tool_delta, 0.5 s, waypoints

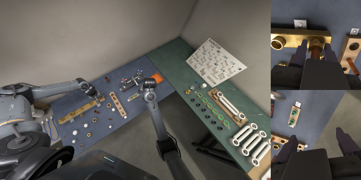R 82 713 237, 0 100 0, 93 0 -37, 94. L -348 864 254, 0 100 0, 91 0 42, 41. Base. Head 22 69. Camera 945, 0 93 36, 100 0 0

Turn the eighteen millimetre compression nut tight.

R500500500 L499500500500500499460 B500500500 E501500
